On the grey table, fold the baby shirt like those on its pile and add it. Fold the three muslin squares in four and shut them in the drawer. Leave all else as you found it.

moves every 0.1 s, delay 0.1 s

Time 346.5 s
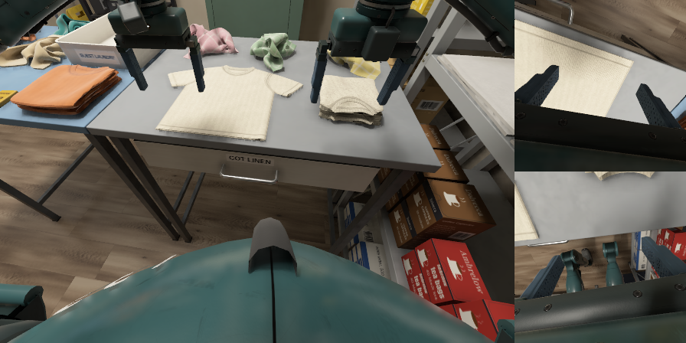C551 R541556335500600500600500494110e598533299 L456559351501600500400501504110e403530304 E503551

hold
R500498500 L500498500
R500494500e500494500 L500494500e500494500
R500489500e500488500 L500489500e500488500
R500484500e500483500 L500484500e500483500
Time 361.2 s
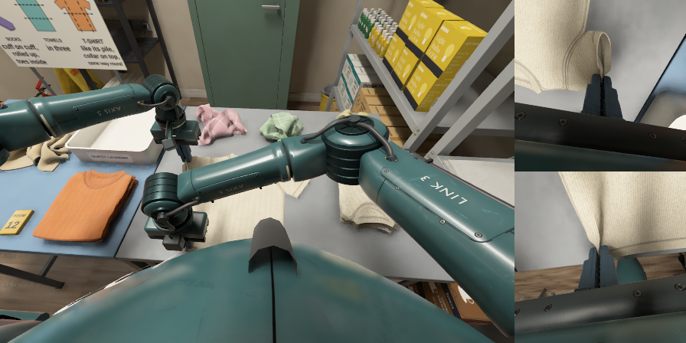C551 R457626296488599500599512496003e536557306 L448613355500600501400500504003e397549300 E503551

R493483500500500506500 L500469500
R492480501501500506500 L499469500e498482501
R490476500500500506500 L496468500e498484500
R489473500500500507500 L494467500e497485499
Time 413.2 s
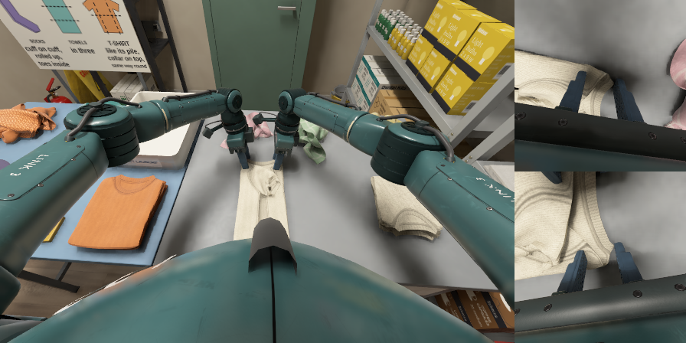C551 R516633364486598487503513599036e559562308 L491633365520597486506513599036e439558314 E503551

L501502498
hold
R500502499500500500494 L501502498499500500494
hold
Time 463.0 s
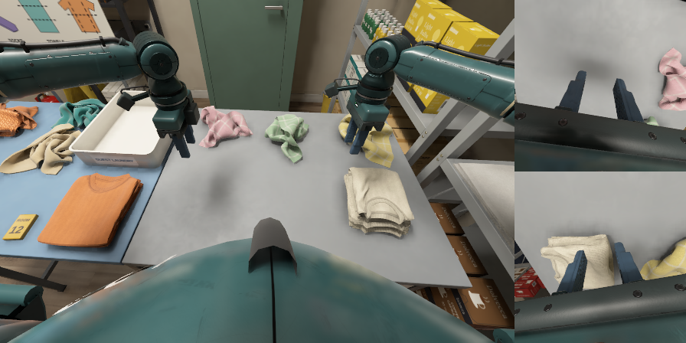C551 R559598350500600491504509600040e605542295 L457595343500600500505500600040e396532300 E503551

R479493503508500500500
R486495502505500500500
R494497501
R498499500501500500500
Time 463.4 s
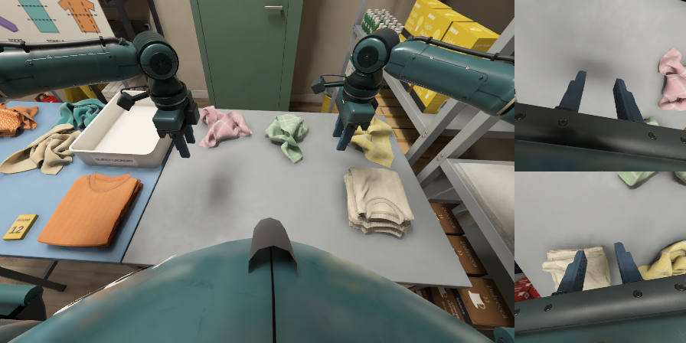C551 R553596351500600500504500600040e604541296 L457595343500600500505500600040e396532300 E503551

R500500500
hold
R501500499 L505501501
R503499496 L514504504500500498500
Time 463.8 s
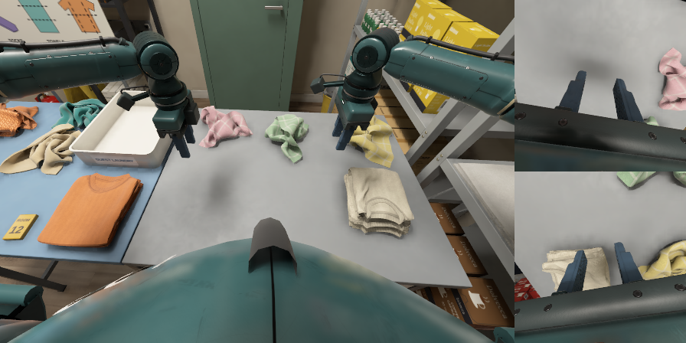C551 R553596351500600500504500600040e604541296 L457595343500600500505500600040e396533300 E503551

R505499493 L522506507500500497504
R506498491e508496494 L527507508501500497500
R507498489e509494493 L532508509501500497500
R508498488e510496492 L534508510501500496500
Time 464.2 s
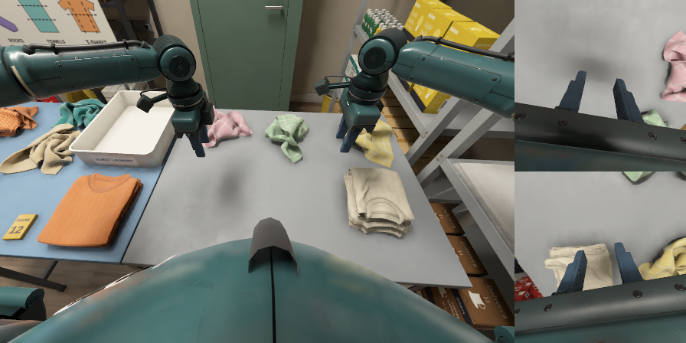C551 R555595347500600500504500600040e607540293 L469597347504600501505499600040e404535306 E503551

R509498487e511500491 L537509511501500496505e513506507
R508497487 L539510512501500496505e529507514
R508497487 L541510513501500496497e533506514
R509498487 L541512512501500495500
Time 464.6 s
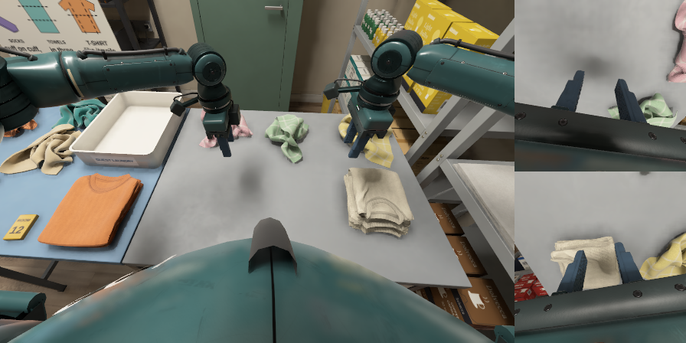C551 R559594341500600500504500600040e612540289 L485602352510599502505498600042e416538312 E503551

R509497488 L540511512501500495500
R508497488 L540511513501500495500
R507498488 L540511513501500495500
R507498489 L538512512501500496500
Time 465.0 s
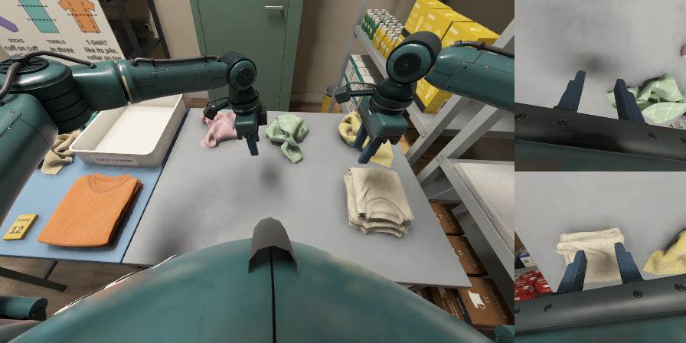C551 R562593336500600500504500600040e616539284 L502607357518598502504497600042e430543315 E503551

R506498491 L535512511501500496505e533509503
R505499493 L532512511501500496500e530507501
R503499495 L528513510501500497497
L524513509501500497500
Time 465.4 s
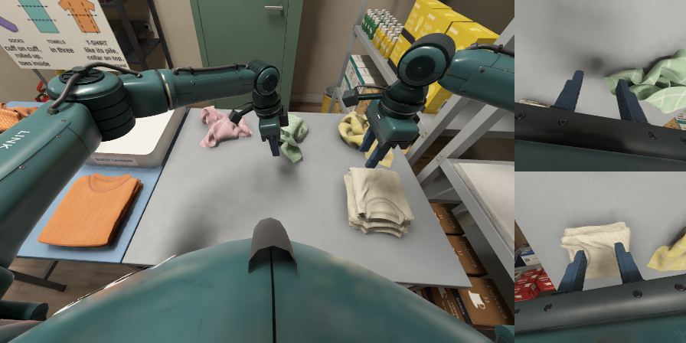C551 R565591333500600500504500600040e619539281 L518612362523597503504496600044e444547316 E503551

L521512508
L517514507501500498500
L515516507501500498500
L513517507
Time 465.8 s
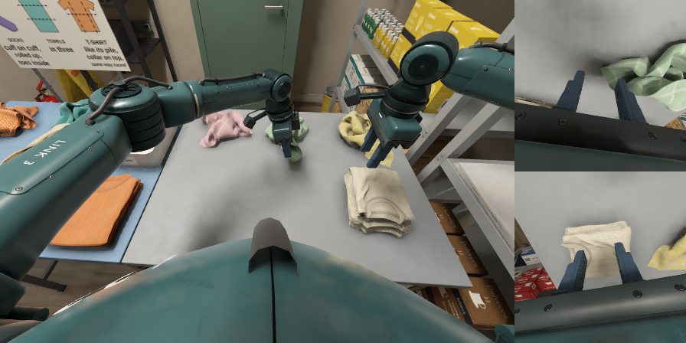C551 R565591333500600500504500600040e619539281 L525619366526597504504495600044e455552315 E503551

L513517506500500499500
L512516505500500498500
L510514505
L508513505
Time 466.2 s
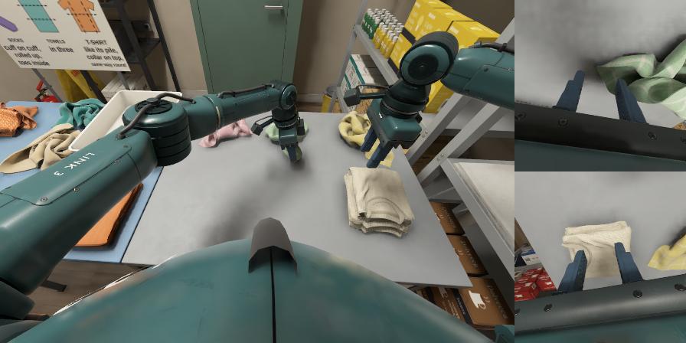C551 R565592333500600500504500600040e619539281 L530626368527596503504495600044e465556311 E503551

L506509503
hold
hold
hold
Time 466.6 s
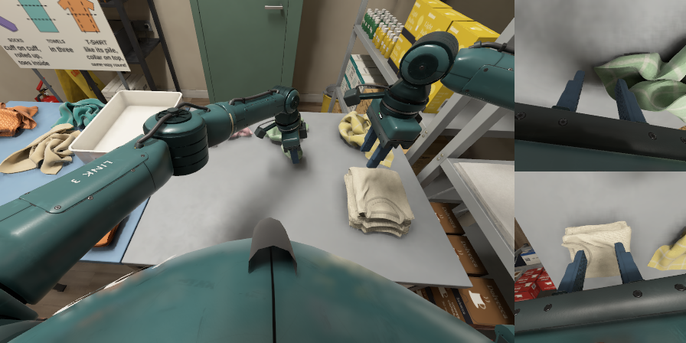C551 R565592333500600500504500600040e619539281 L531627368527596504504495600044e469558309 E503551

hold
L500503500
L500505500
L500508500
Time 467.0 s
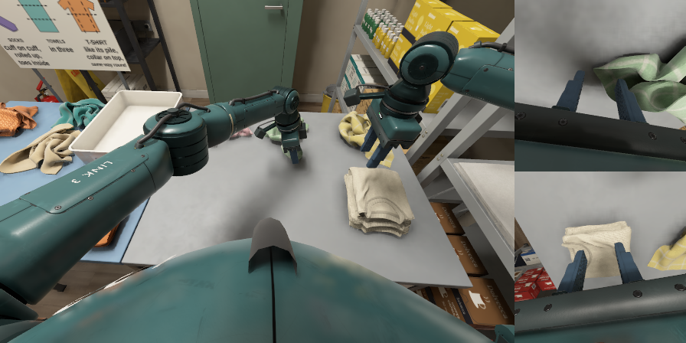C551 R565592333500600500504500600040e619539281 L531628368527596504504495600044e470558309 E503551

L500509500
L500510500
L500509500
L500508500
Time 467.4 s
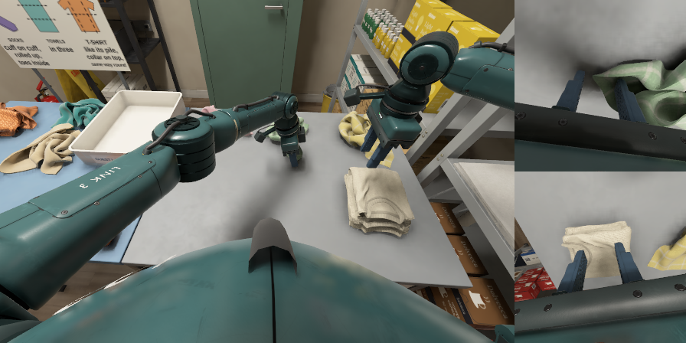C551 R565592333500600500504500600040e619539281 L530632368527596504504495600044e473560307 E503551

L500506500
hold
R500501500
hold
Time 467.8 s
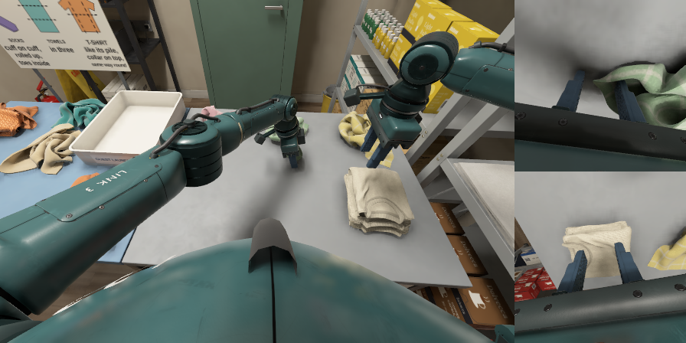C551 R565592333500600500504500600040e619539281 L530633369527596504504495600044e475560306 E503551

hold
L500504500500500500495
hold
hold
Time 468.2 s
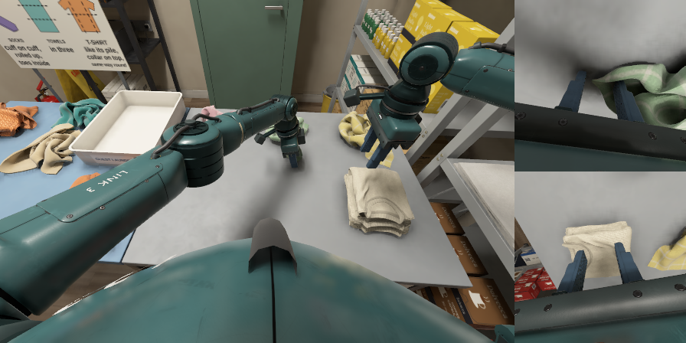C551 R565592333500600500504500600040e619539282 L531633369528596503504495600039e476560306 E503551

hold
L499504501500500500494
hold
hold
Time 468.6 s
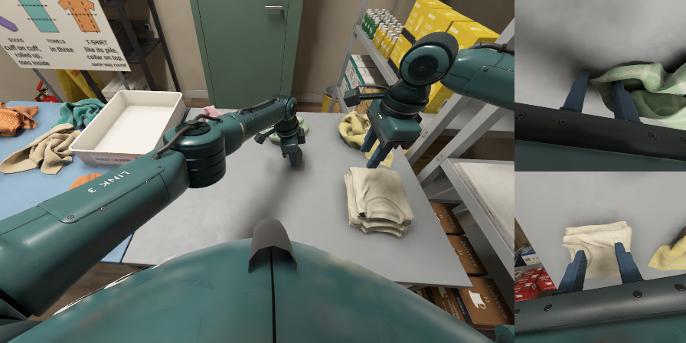C551 R565592333500600500504500600040e619539281 L530633369528596504504495600033e477560306 E503551

L499504499500499500493
hold
L499504499
hold
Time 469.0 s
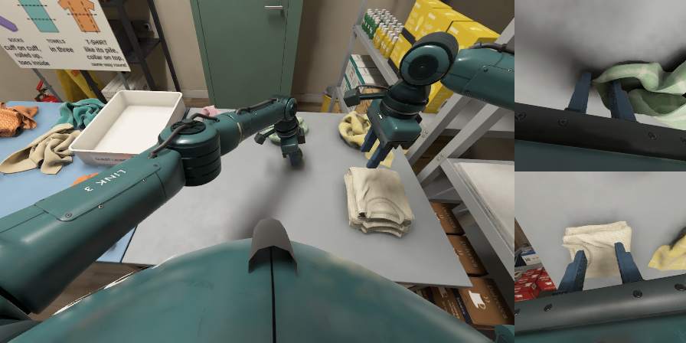C551 R565592333500600500504500600040e619539281 L531633369528596505503494600026e475560306 E503551

hold
hold
L499504499499500500495e507500496
hold
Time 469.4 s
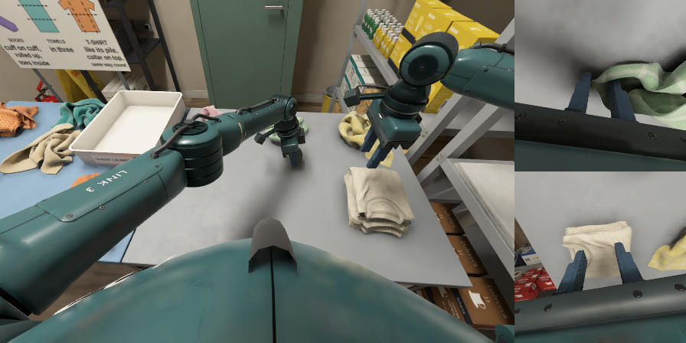C551 R565592333500600500504500600040e619539281 L531633369528596505503494600022e477560306 E503551

hold
hold
L499504498499500501494
Le508501495
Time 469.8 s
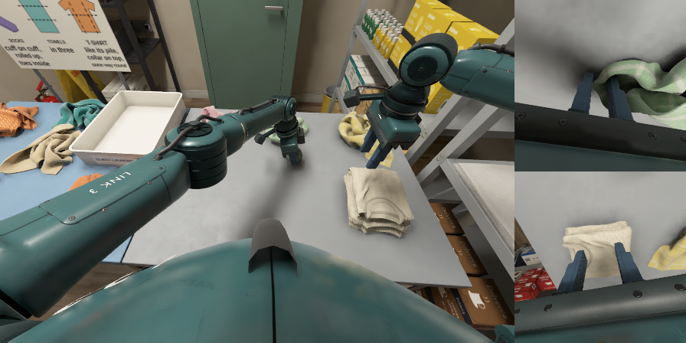C551 R565592333500600500504500600040e619539281 L531633369528596505503494600016e478560305 E503551

hold
hold
L499504498499500500495
hold
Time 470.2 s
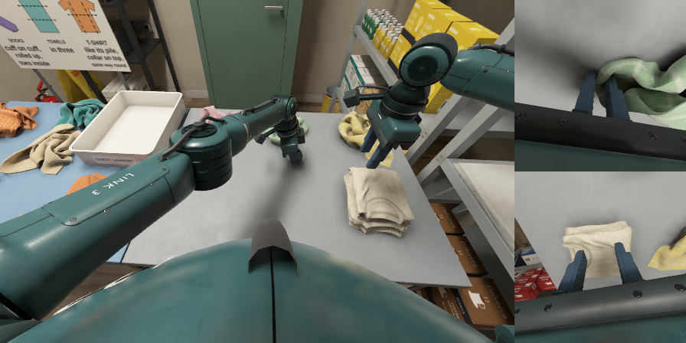C551 R565592333500600500504500600040e619539281 L530633369528596504504495600012e479560304 E503551

hold
hold
L499505498499500500496
hold
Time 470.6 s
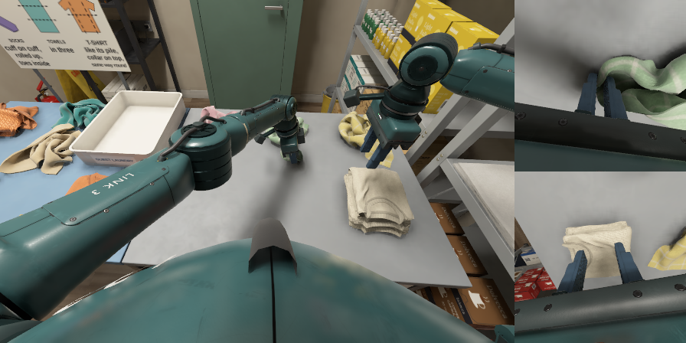C551 R565592333500600500504500600040e619539281 L531633369528596504504495600008e479560305 E503551

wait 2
L500505498
Le496500502
L499506498
L497506499
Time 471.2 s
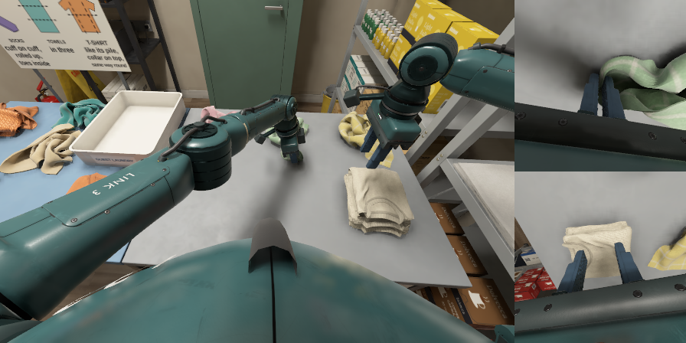C551 R565592333500600500504500600040e619539281 L531633369528596504504494600008e478560305 E503551

hold
hold
hold
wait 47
L497500497
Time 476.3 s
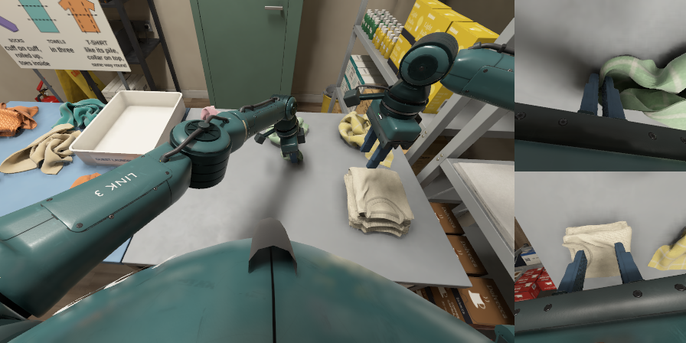C551 R565592333500600500504500600040e619539282 L531633369528596504504495600008e478560305 E503551

L495494494500500502500
L494487491500500502495
L495482489
L494480488499500501500
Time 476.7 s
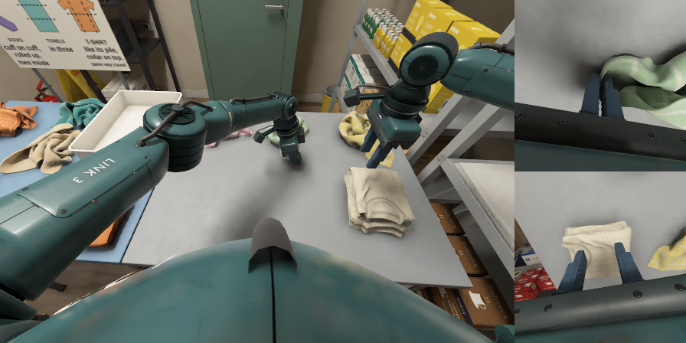C551 R565592333500600500504500600040e619539281 L529629366526596504504494600003e464553312 E503551

L493482488
L492485487500500501500
L492488486500500502500
L490492485
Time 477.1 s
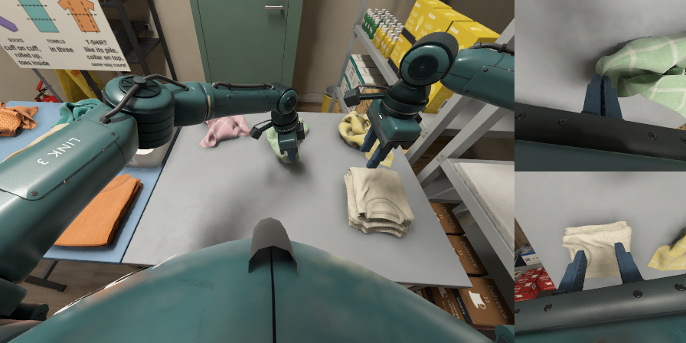C551 R565592333500600500504500600040e619539281 L526621360525597505504494600003e455546315 E503551

L486496484e480487504
L481498482500500501500e476484503
L478497480
L474497477500500501500
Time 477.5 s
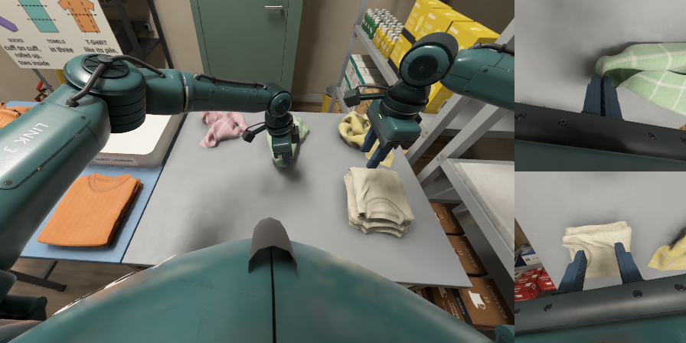C551 R565592333500600500504500600040e619539281 L520620354523597505503494600003e444539316 E503551

L470498476500500501500
L468498475500500501500
L465498474500500502500e468485495
L464498473e469484493
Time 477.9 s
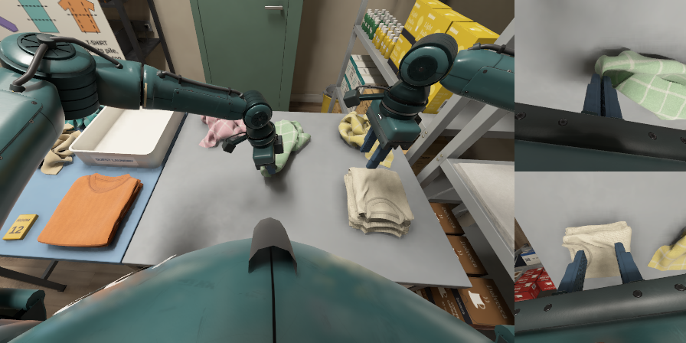C551 R565592333500600500504500600040e619539281 L507619343522597506503493600003e429533315 E503551

L463499473500500501500
L462499473500500501500
L462498473
L463499474500500502500
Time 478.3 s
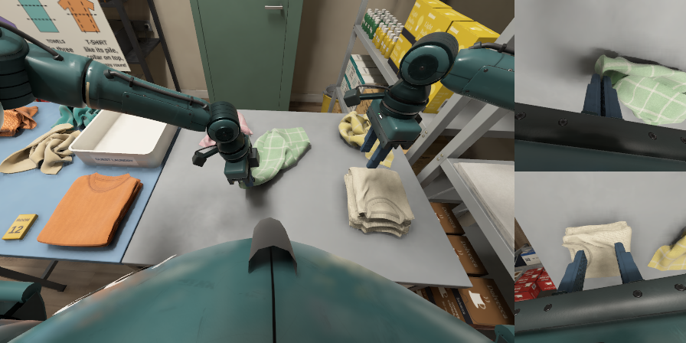C551 R565592333500600500504500600040e619539281 L491618332521598507503492600003e413528310 E503551

L464499475
L466499476
L468499478500500501500e467504480
L471500480e470505480
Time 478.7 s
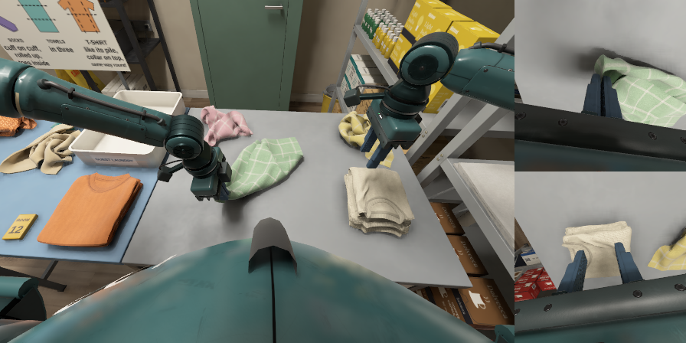C551 R565592333500600500504500600040e619539281 L476617321519598507503492600003e399527302 E503551

L474500482500500501500e472510479
L479499485e475512480
L483499488e481508483
L490500494
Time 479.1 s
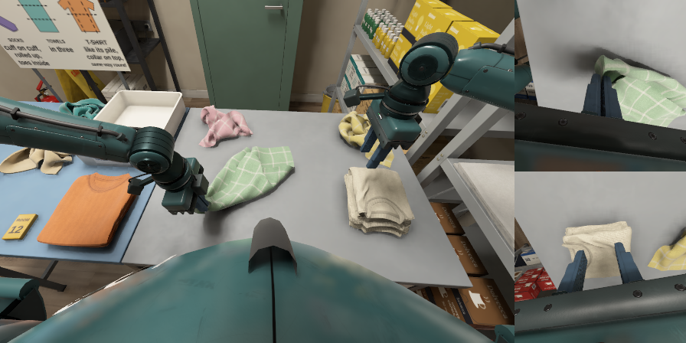C551 R565592333500600500504500600040e619539281 L464617313518598507503492600003e388531293 E503551

hold
L500500500
hold
hold
hold
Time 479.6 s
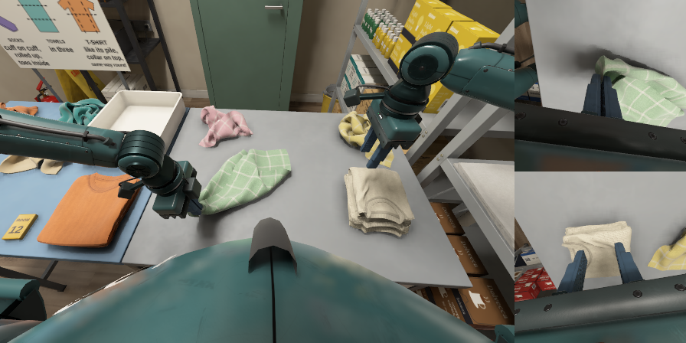C551 R565592333500600500504500600040e619539281 L463617312518598507503492600003e387531292 E503551

R497500500500500502504 L502492503501502500500
R494499499500500505503 L503483505502504499500
R493499498500500507500 L503476507503505498500
R492499498500500508500 L504473507503505498500
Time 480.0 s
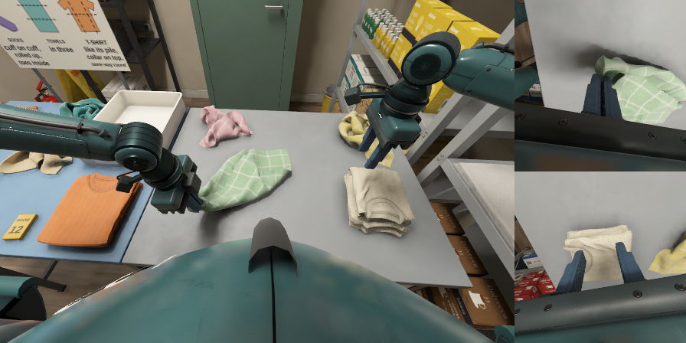C551 R562591332492600500504500600043e620540280 L465609315520597509509489599003e386529291 E503551

R490499498500500509500 L505470509503505498500
R489499498500500510503 L505468510503506498500
R488500497500500511500 L505466510503507497500
R488499497501500511500 L506465510503507497500e497485493
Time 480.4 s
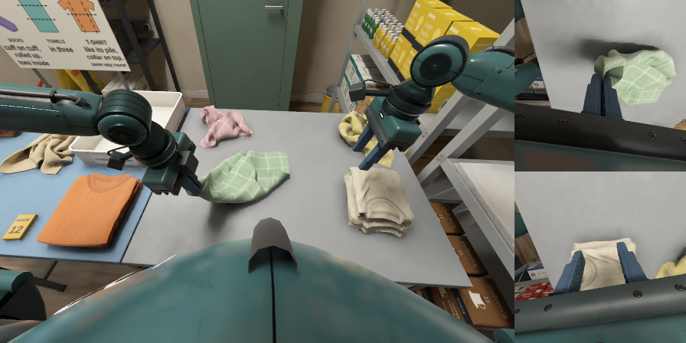C551 R557591331477597500504500600046e621542278 L467595319525596512517484597003e385524288 E503551

R488499497501500511500 L506465510504507497500
R487499497500500512504 L506464510504507497500
R486499497501500513500 L506464509504507497500
R486498497501500513500 L507465509504508497500
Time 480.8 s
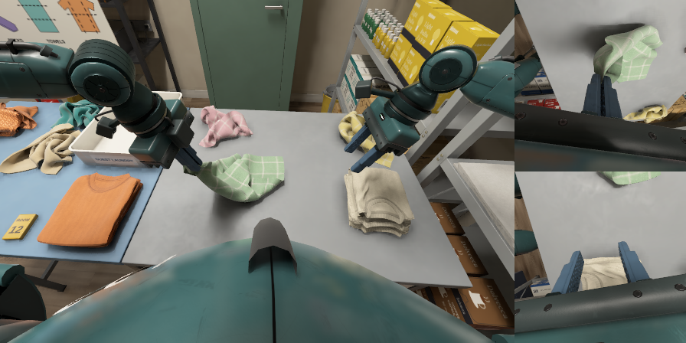C551 R552591330463593501504500600050e624544274 L469581322530594514525478594002e384519285 E503551

R487498497500501512500 L507468507504508497500
R487499497500500512503 L507469506504507497500
R487499497501500512500 L507471505505507497500e502490497
R487499497501500512500 L508471504506507497500
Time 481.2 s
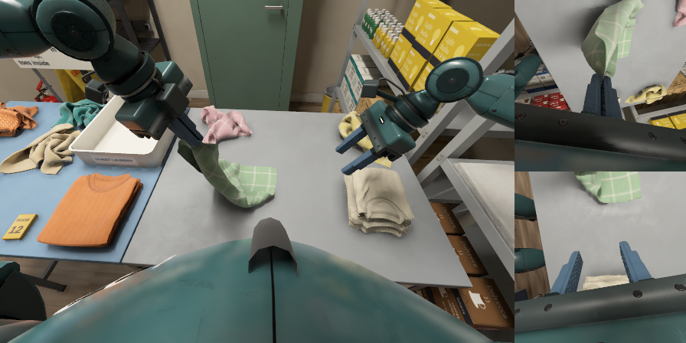C551 R547590329447585502504500600053e625547271 L472567325535592516535471589002e385516284 E503551

R487499497500500512500 L509470504506508498500
R488499497500500511503 L509470504507508498500
R489499498501500510500 L510470504508508497500
R490499497501500509500 L511470503508509497500
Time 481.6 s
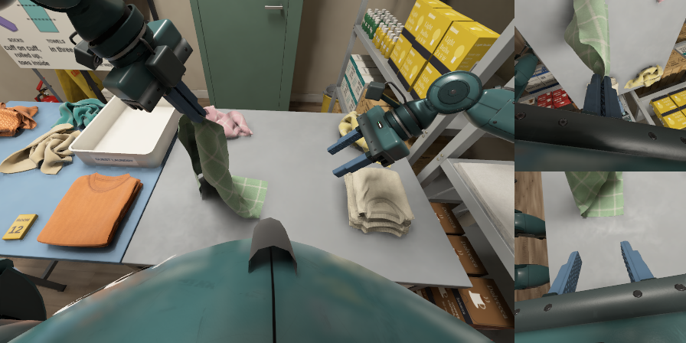C551 R541590328434575503504500600056e626549269 L476554326541589521543461581002e385513284 E503551

R490499497500500509500 L511471503508509497500e503492499
R492499499500500508504 L511472503508509497500e502492498
R493499499500500507500e501501498 L510472503508509497500e502493499
R494499499500500505500 L510472502508509497500
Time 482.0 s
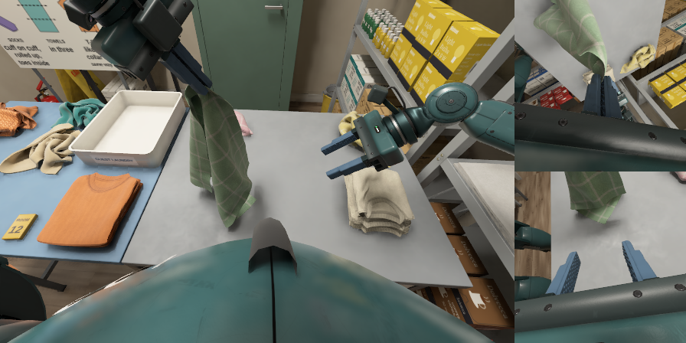C551 R538589327425566503504500600060e626551267 L481542328547584526552450569002e387509284 E503551

R496499499500500503500 L510474503508508497500
L510476503507507497500
L509478502506507497500
L507481501506506497500
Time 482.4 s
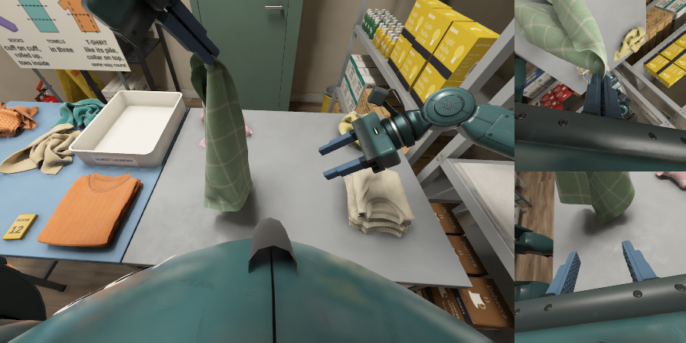C551 R537589327424564503504500600060e626551267 L485530329555579529557440556002e388508284 E503551

L506484501505505498500
L505487502504504499500
L503492501502503499500
hold
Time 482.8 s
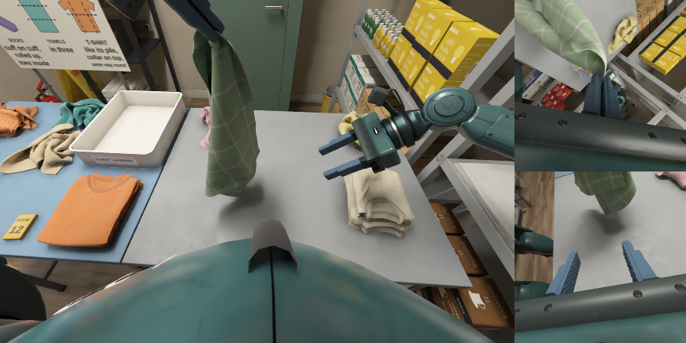C551 R537589327424564503504500600060e626551267 L487526329557576529559437550002e389507285 E503551

hold
hold
hold
hold
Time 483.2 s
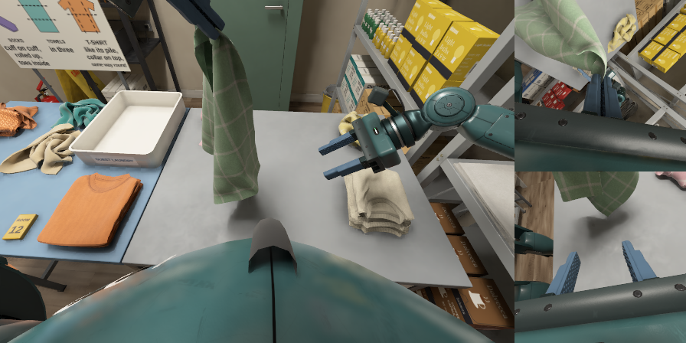C551 R537589327424564503504500600060e626551267 L487526329558576529559436550002e389507285 E503551

hold
hold
hold
hold
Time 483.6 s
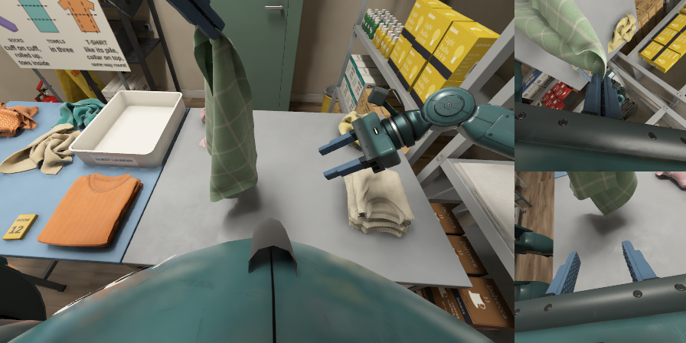C551 R537589327424564503504500600060e626551267 L487526329558576529559437550002e389507285 E503551

hold
hold
hold
hold
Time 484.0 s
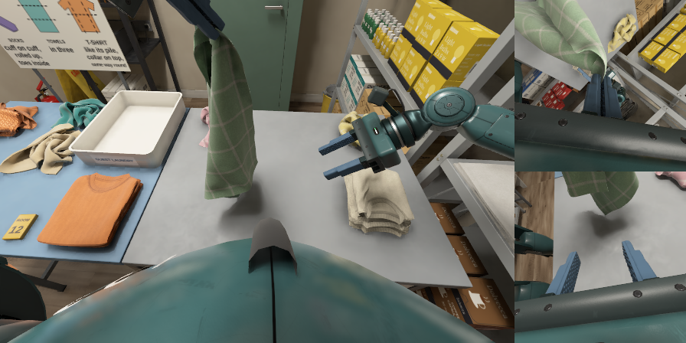C551 R537589327424564503504500600060e626551267 L487526329558576529559437550002e389507285 E503551

hold
hold
hold
hold
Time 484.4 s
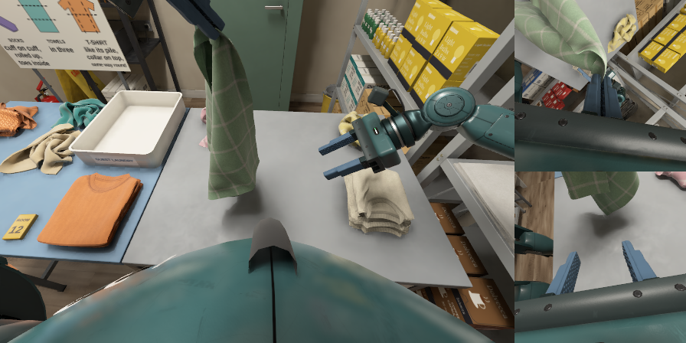C551 R537589327424564503504500600060e626551267 L487526329558576529559437550002e389507285 E503551

hold
hold
hold
hold
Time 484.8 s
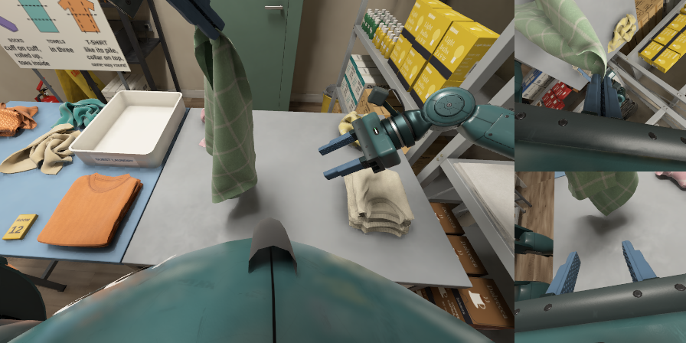C551 R537589327424564503504500600060e626551267 L487526329558576529559437550002e389507285 E503551

hold
hold
hold
hold
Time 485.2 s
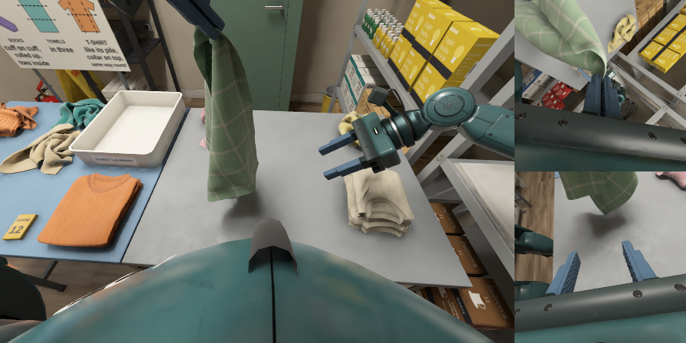C551 R537589327424564503504500600060e626551267 L487526329558576529559437550002e389507285 E503551

hold
hold
hold
hold
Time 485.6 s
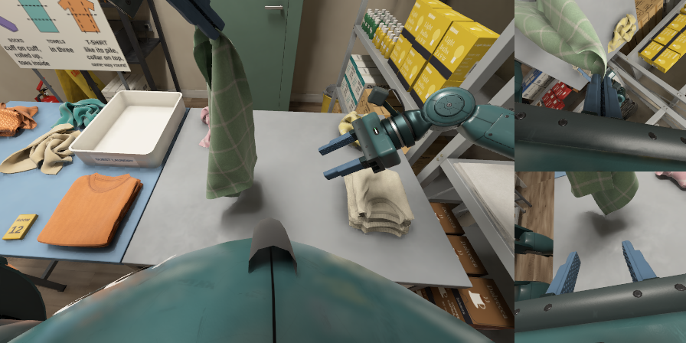C551 R537589327424564503504500600060e626551267 L487526329558576529559437550002e389507285 E503551

hold
hold
hold
hold
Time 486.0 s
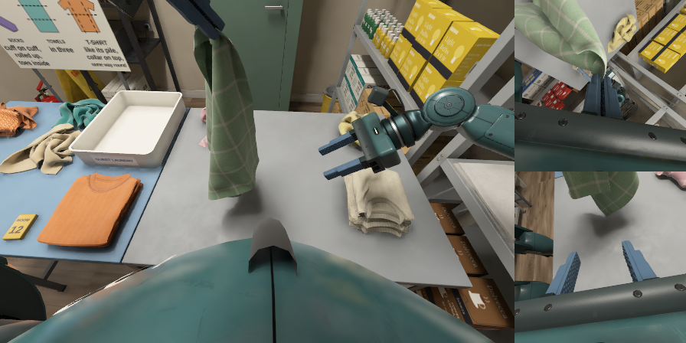C551 R537589327424564503504500600060e626551267 L487526329558576529559437550002e389507285 E503551

hold
hold
hold
hold
